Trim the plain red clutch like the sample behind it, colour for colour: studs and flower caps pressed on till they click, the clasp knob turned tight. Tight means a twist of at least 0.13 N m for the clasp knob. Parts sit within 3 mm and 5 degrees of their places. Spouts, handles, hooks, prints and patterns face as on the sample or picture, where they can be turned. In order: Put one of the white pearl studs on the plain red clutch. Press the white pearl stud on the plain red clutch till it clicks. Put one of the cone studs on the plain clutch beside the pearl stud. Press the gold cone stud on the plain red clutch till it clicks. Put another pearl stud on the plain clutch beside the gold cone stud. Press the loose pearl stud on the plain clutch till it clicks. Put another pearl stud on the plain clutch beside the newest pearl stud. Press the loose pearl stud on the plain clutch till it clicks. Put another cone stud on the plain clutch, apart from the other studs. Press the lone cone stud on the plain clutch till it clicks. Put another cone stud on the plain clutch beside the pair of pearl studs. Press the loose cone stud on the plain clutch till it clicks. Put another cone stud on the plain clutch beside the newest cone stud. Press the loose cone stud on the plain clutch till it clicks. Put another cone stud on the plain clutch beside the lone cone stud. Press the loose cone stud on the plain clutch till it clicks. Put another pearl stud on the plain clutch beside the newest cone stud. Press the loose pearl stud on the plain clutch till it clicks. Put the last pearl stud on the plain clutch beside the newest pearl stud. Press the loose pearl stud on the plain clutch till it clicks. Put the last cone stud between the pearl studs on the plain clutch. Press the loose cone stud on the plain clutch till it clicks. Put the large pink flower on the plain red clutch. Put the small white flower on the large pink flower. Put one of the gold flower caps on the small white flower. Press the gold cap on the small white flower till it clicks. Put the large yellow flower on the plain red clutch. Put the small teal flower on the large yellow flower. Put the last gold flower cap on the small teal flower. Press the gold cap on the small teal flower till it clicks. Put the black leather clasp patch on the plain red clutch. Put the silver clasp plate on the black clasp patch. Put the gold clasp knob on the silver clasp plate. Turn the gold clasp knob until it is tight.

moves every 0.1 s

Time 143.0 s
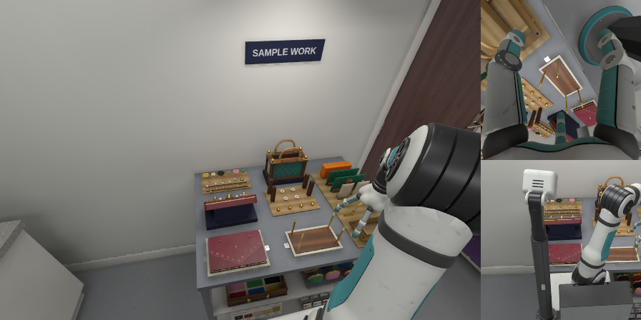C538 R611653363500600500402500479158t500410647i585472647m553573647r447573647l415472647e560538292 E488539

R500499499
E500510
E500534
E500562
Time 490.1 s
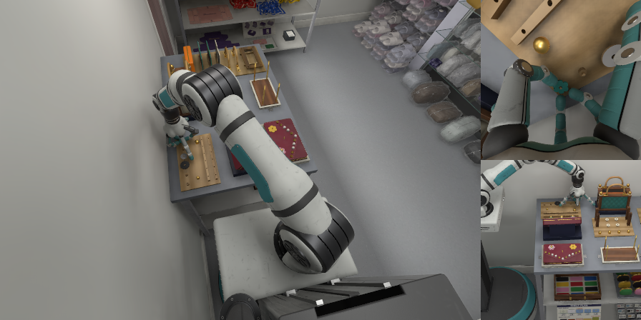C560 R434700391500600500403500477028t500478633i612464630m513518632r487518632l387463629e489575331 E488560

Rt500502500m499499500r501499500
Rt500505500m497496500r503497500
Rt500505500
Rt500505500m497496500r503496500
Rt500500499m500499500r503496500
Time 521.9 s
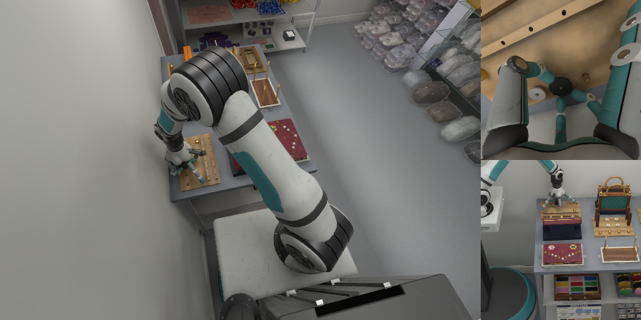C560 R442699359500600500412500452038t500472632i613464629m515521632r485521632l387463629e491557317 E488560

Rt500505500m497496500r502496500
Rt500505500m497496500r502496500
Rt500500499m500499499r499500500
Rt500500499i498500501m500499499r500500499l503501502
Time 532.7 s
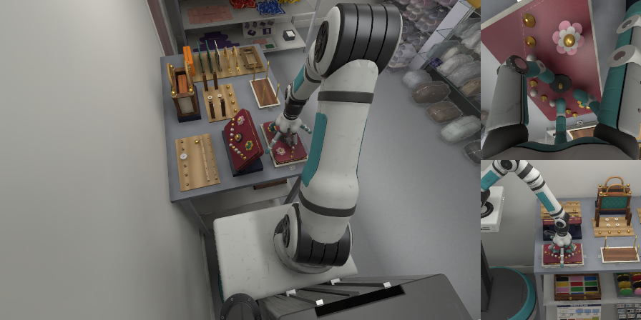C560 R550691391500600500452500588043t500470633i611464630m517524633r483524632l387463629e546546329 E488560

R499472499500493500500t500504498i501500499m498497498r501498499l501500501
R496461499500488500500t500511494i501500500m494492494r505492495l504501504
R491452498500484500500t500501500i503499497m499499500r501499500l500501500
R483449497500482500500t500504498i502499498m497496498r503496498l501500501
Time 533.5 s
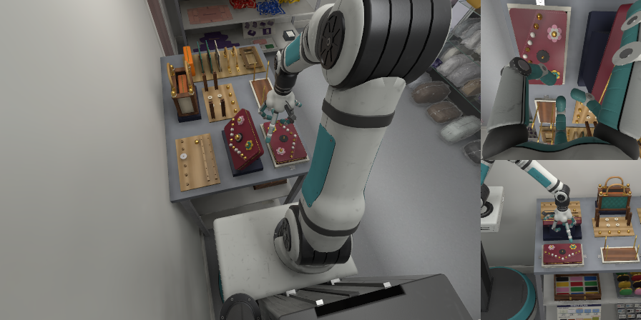C560 R534657388500600500419500559034t500475632i613463629m515520632r485520632l388464630e539532308 E488560

R449484490500482500500l498499498
R448492489500482501500l498499498
R447498488499481501500
R446503488499481501500
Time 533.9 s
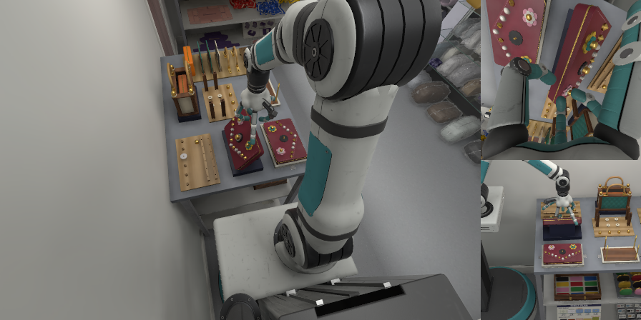C560 R512653384501600500406501534035t500474632i613463629m515521632r485520633l387463629e533531304 E488560

R446508488500481501500
R448511489500482501500
R449514489500482501500
R449516489500484501500
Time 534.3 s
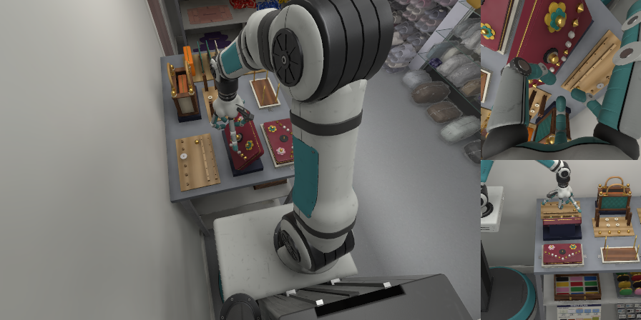C560 R489658379501600500400501508035t500474632i613463629m515521632r485520633l387463629e525533307 E488560

R450519488500488501500
R451521489500492501500
R452523490
R453525490
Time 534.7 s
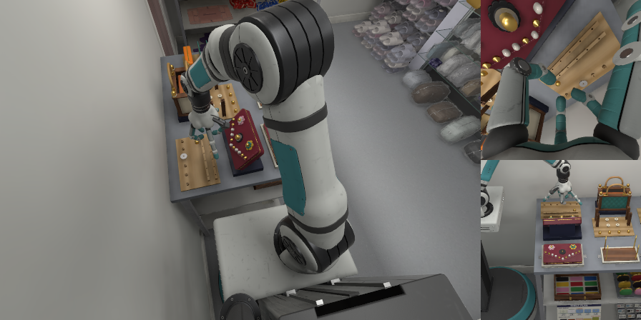C560 R467667375501600500400501494035t500474632i613463629m515521632r485520633l387463629e513539311 E488560

R454527490
R456530491
R458533492
R465534493
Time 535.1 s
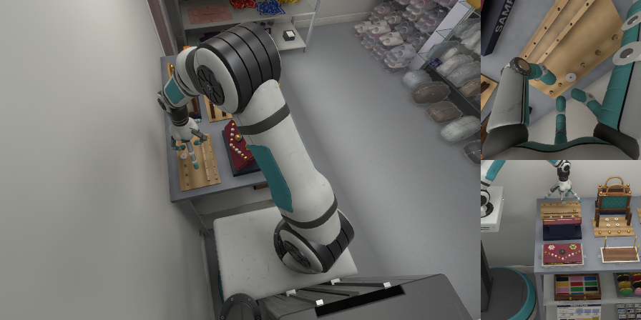C560 R447680371501600500400501495035t500474632i613463629m515521632r485520633l387463629e500549316 E488560

R474534495
R484528497
R494518498
R499509499
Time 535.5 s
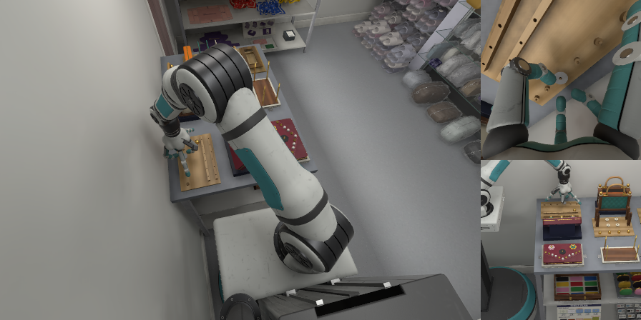C560 R440693370500600500400500495035t500474632i613463629m515521632r485520633l387463629e492558320 E488560

R500504499
R501501499
hold
hold
hold
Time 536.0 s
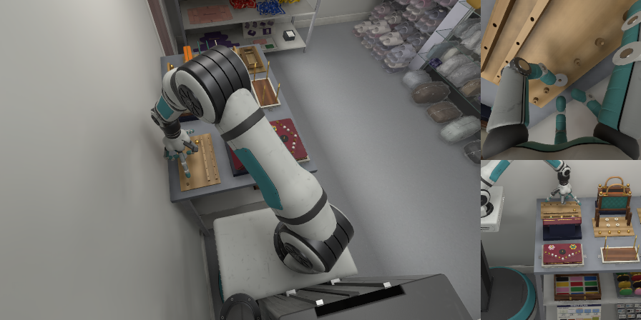C560 R439694370500600500400500495035t500474632i613463629m515521632r485520633l387463629e492559320 E488560

hold
R502499500
hold
hold
hold
hold
R501498500
hold
hold
R501499499
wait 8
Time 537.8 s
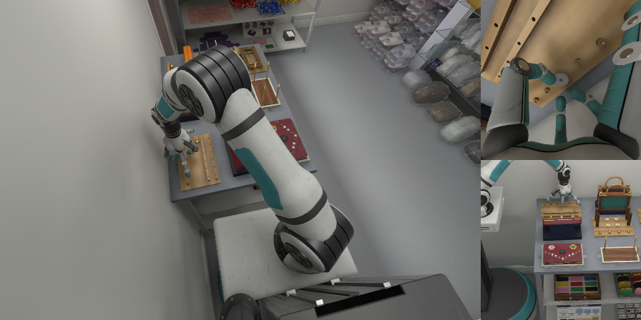C560 R439694370500600500400500495035t500474632i613463629m515521632r485520633l387463629e492559320 E488560

R501504499
R501509499
R501511499
R501510500
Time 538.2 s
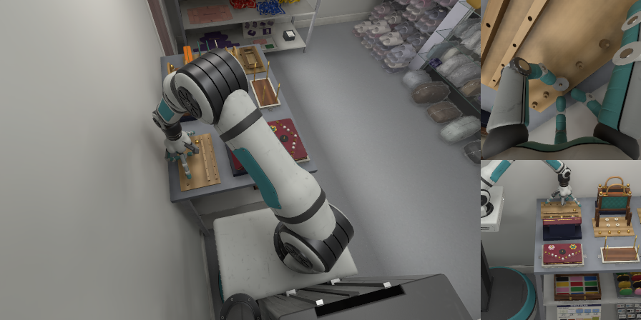C560 R439698370500600500400500495035t500474632i613463629m515521632r485520633l387463629e491561321 E488560

R501507500
R501504499
R501501499
hold
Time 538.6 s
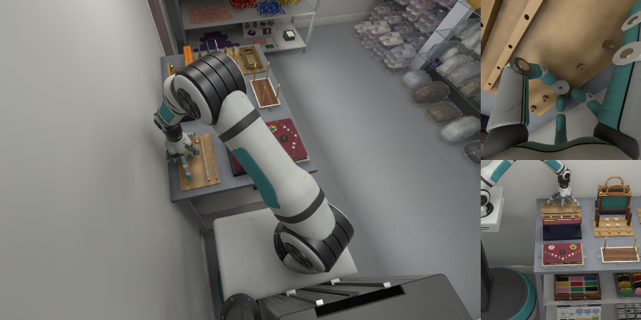C560 R439700370500600500400500495035t500474632i613463629m515521632r485520633l387463629e490562322 E488560

Rt500502500m499499500r501499500
Rt500505500m497496500r503496500
hold
Rt500504500m497496500r503496500
Rt500504500m497496500r503496500
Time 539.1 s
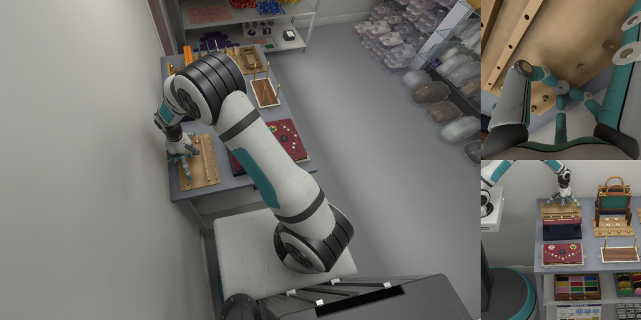C560 R439700370500600500400500495026t500479632i613463629m513517633r488517633l387463629e490562322 E488560

Rt500504500m497496500r503496500
Rt500502500m497496500r503496500
Rt500501498i499500501m499499498r501498498l501500501
Rt500503497i494502505m498498497r502497497l504501503
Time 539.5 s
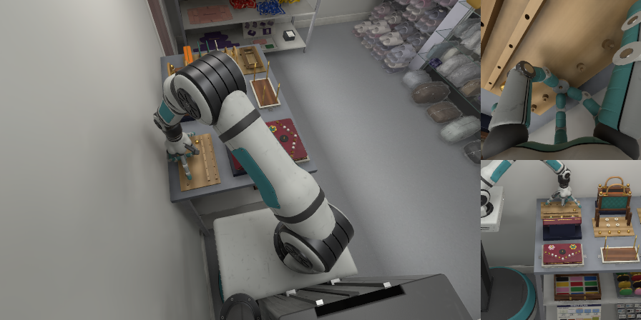C560 R439699370500600500400500495022t500480633i613463629m511515634r489515634l387463629e490562322 E488560

Rl506502506
Ri494502505l506502505
Rt500502498i494502505r502498498l506502505
Ri494502505l506502505
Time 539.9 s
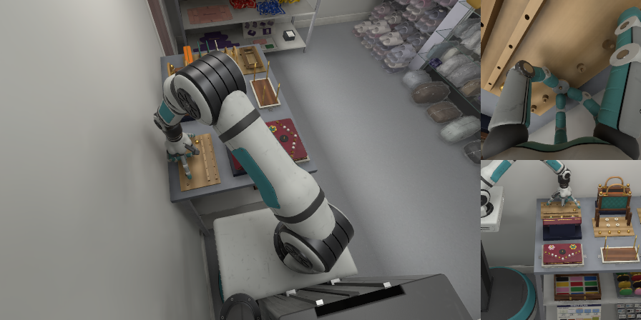C560 R439700370500600500400500495022t500480632i606466635m511515633r489515633l394465635e490562322 E488560

Ri494502504l506502504
Ri495501503m499498499l503501502
hold
R501497499t500503499i498501501l503501502
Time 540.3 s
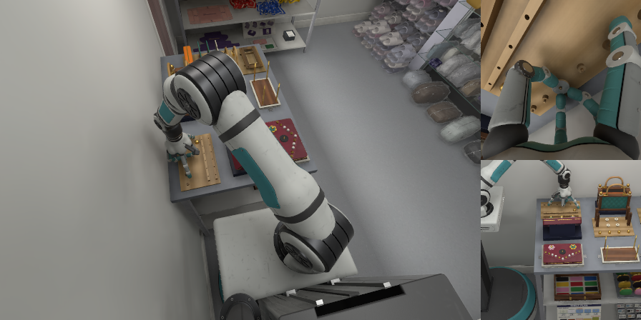C560 R439700370500600500400500495022t500480632i599467639m512515633r489515633l399467638e490562322 E488560

R501495499
R501493500
R502490500
R503482500
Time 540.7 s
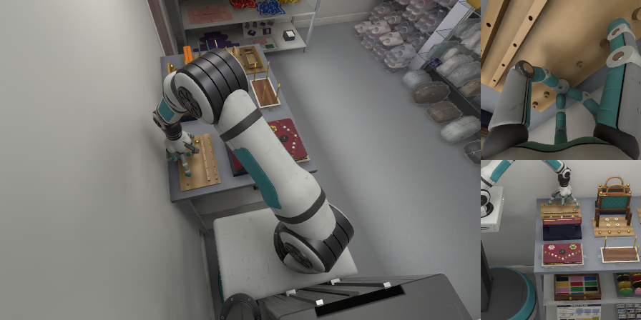C560 R440697370500600500400500495022t500480633i598468640m512515633r489515633l402468640e491561321 E488560

R505473500
R513462501
R523455502500501500500i499500501l501501501
R532454504500503500500
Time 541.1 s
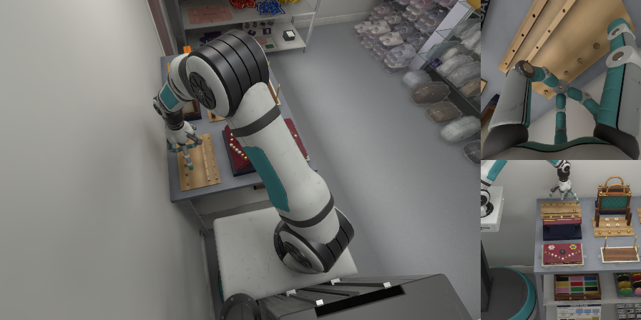C560 R446680371499600500400500496022t500480633i598468640m512515633r489515633l402468641e498551317 E488560

R538458505500506500500t500504497i498501502l502501501
R542463507500510499500i497501502m498498498
R545467508500512499500i496501502l502500501
R548471508500513500500r502497498l503501502
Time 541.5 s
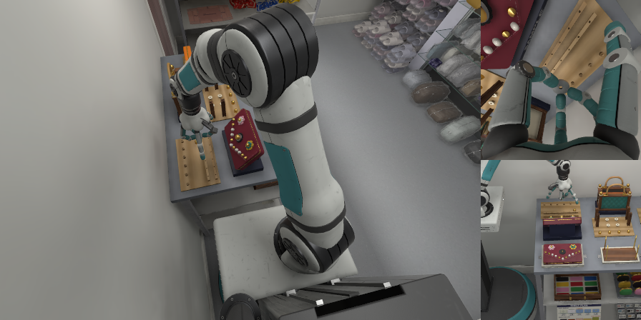C560 R464665374500600500401500510022t500480632i594469643m511515633r489515633l404469642e511540311 E488560

R550473508500514500500i497501501m499497498l504501502
R552476508500514499500
R553479508500514499500
R553483508500514500500
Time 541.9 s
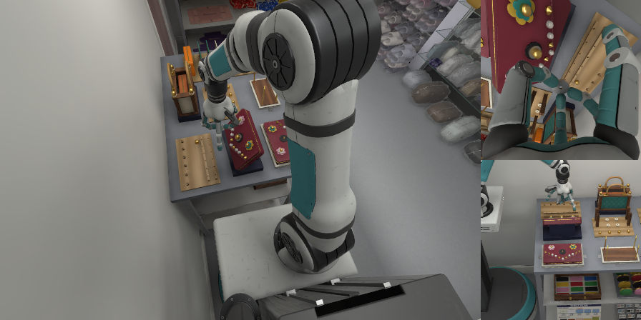C560 R486656378500600500405499531022t500480632i592470644m511515633r489515633l408470644e523533306 E488560

R554485509500514500500
R555488509499514499500
R556491509499514499500
R556495510500514499500
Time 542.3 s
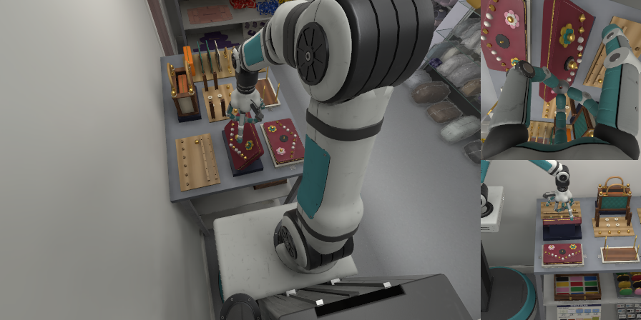C560 R509651383499600500414500550022t500480632i592470643m511515633r489515633l408470644e532531303 E488560

R556498510500514499500
R556503509500514499500
R555509509501514500500
R553517509501513500500
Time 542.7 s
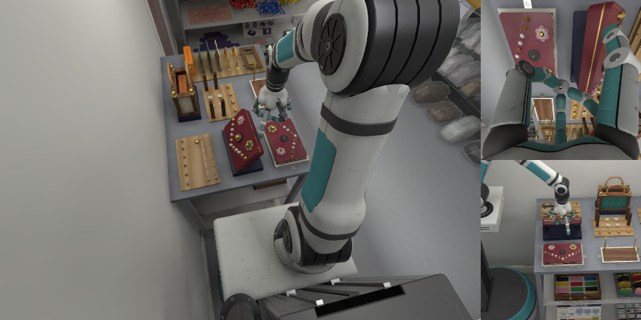C560 R532654387499600500426499567022t500480632i592470643m511515633r489515633l408470644e538531305 E488560

R549524508500513499500
R542533507500514499500
R534540505500514499500
R523541503501512499500
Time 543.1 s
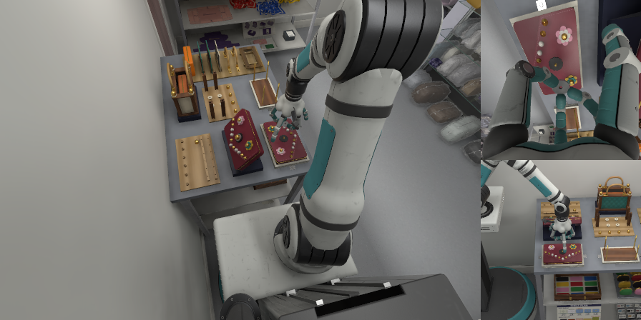C560 R548669390500600499441500580022t500480632i592470643m511515633r489515633l408470644e544536315 E488560

R513537501501509500500
R506527500
R502516500
R501508499500500499500
